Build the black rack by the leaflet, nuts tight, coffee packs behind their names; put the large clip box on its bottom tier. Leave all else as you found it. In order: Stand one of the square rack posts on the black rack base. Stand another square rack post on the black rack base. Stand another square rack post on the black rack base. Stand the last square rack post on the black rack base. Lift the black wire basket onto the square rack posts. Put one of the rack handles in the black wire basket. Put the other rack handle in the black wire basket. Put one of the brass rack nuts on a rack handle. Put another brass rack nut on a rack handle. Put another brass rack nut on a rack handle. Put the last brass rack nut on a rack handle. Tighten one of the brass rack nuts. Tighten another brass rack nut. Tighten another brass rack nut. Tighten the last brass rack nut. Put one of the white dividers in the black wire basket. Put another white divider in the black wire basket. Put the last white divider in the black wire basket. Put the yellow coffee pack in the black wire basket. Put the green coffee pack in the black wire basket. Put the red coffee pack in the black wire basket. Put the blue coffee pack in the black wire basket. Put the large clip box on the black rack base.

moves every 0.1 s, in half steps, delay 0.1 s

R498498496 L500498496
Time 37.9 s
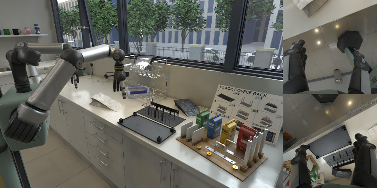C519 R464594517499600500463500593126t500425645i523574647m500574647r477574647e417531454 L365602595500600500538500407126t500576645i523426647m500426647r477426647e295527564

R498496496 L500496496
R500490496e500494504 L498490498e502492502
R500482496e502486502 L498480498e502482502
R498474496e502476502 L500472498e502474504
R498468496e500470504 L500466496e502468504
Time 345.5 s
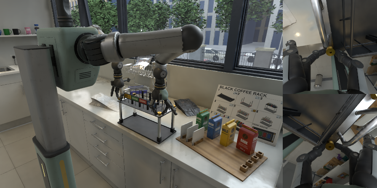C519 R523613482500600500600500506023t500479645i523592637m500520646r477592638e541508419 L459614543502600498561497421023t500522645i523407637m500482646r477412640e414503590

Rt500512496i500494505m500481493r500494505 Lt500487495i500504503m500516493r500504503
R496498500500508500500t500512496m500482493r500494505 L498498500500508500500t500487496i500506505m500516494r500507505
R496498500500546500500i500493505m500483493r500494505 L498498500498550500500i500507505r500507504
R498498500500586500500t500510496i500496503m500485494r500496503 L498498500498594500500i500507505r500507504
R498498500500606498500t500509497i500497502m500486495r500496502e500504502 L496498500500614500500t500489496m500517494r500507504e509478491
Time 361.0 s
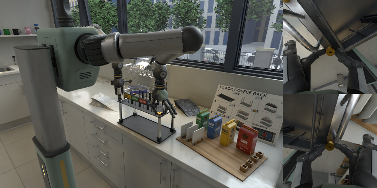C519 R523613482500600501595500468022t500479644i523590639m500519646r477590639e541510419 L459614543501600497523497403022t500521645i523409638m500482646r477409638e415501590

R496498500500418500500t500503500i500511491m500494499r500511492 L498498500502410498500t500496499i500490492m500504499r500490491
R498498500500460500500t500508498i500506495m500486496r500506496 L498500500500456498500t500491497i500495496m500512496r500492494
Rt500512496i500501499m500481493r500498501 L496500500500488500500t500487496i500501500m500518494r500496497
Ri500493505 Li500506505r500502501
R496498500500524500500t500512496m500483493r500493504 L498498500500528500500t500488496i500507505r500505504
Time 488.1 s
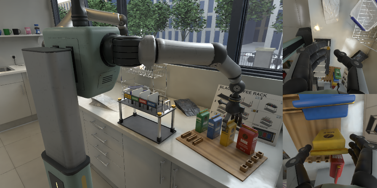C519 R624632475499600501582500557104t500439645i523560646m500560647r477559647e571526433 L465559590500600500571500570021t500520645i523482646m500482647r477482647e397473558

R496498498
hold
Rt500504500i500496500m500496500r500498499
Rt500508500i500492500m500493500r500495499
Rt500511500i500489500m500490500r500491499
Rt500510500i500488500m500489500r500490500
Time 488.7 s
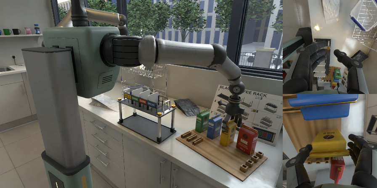C519 R624633475499600501582500557095t500443645i523555646m500556646r477556646e571526433 L465559590500600500571500570021t500520645i523482646m500482647r477482647e397473558

Rt500507500i500488500m500488500r500489500
Rt500503500i500488500m500488500r500488500
Rt500496500i500498500m500499500r500499500
Rt500505501i500498500m500499500r500499500
Rt500514501i500497500m500498500r500498500
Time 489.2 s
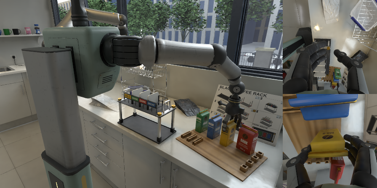C519 R624633475499600501582500557081t500446645i523545646m500545647r477545646e571526433 L465559590500600500571500570021t500520645i523482646m500482647r477482647e397473558

Rt500517500i500495500m500495500r500493500
R496490500t500519500i500489500m500490500r500488500
R498476500t500518499i500488500m500489500r500487500
R498468500
R496466498m500488499r500491499
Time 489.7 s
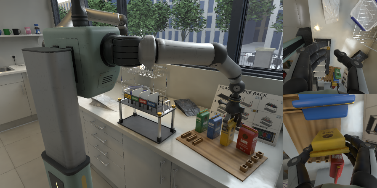C519 R624632475499600501582500557079t500449645i523545647m500546647r477543647e571525432 L465559590500600500571500570021t500520645i523482646m500482647r477482647e397473558

R494472497i500488499m500487499r500501500
hold
hold
hold
R498496500
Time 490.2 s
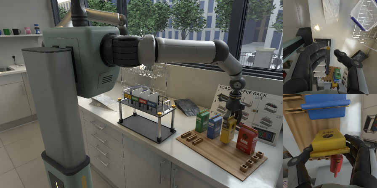C519 R624627475499600501582500557079t500450645i523545647m500547647r477537646e571523430 L465559590500600500571500570021t500520645i523482646m500482647r477482647e397473558

hold
hold
R496474498500492500500 L479510506
R496448498500480500500 L460522519
R494420501500468500500 L441536531
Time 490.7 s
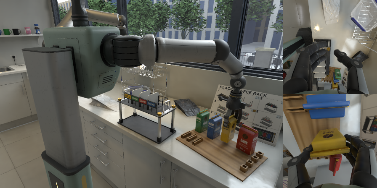C519 R624626475499600501581500559079t500450645i523545647m500547647r477537646e571522430 L464560591500600500571500570021t500520645i523482646m500482647r477482647e396473558

R492404501500462500500 L428544536
R492394499500456500500 L420550539
R488396501500454500500 L420548541
R481404506500454500500e494448501 L420550541
R469416511498454500500e490446501 L422550541500502500500
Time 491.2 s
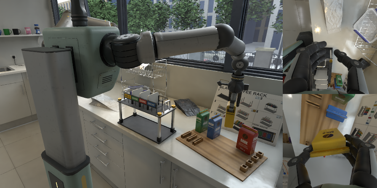C519 R622599476499600501550499587079t500450645i523545647m500547647r477537646e572508425 L444574602500600500571500570021t500520645i523482646m500482647r477482647e383480562

R454428521498454500500 L424548539e469540513
R439438529500454500500 L430544536e473540513
R425450534500454502500 L445536528e479534510
R416460540498454502500 L460524519502500502500e485532508
R410468542498454500500 L479510508
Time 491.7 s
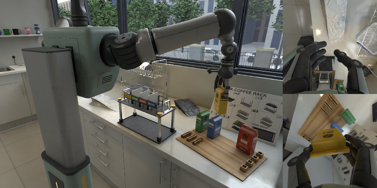C519 R609583482499600501512500599079t500450645i523545647m500547647r477537646e569496421 L427585611500600500572500569021t500520645i523482646m500482647r477482647e372490565

R408470542500454500500
R406470545500454502500e489470523
R408470542500456502500e483460532
R406470543500454502500e484464536
R404468545500454502500e482470540
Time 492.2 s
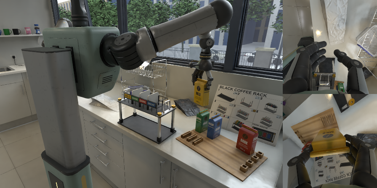C519 R585575494500600499468500595079t500450645i523545647m500547647r477537646e567488424 L425587613499600500572500569021t500520645i523482646m500482647r477482647e371492565

R404470545500454502500e481472544
R404470545500452502500
R408470544500454502500e472464551
R408470542500456502500e462454555
R408470542500456500500e462460555
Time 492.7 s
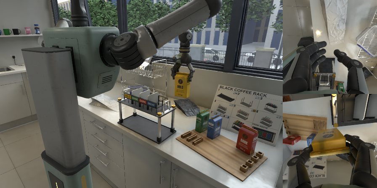C519 R559568507499600499430500571079t500450645i523545647m500547647r477538646e561479435 L424587613499600500572500569021t500520645i523482646m500482647r477482647e371492565

R408470542500454502500e462472557
R406470545500454502500e460476559
R409470546500454502500e456476559
R408470544500454502500e452476560
R408470544500452502500e448478558
